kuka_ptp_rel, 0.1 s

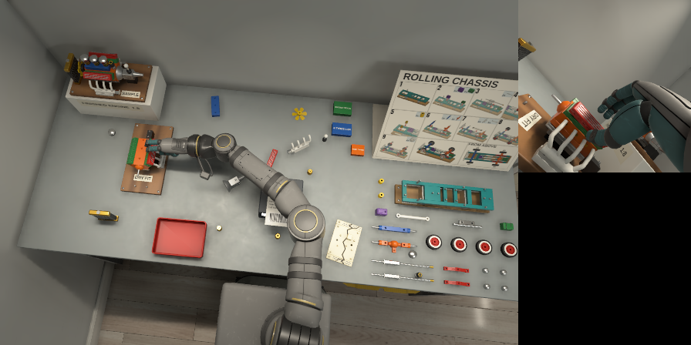R joints 9 94 80 63 3 35 -103, 517 429 98, 5 71 -70, -6 70 71, 29, tips 13 19 105, 18 60 105, 3 60 105. Torso joints 520. Base. Camera 139 89 1153, 31 3 -95, 11 -99 0

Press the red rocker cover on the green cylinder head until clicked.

PTP_REL {A1 0.41, A2 -0.09, A3 -0.01, A4 0.59, A5 -0.01, A6 -0.17, A7 0.02}
GRIP(29.8)
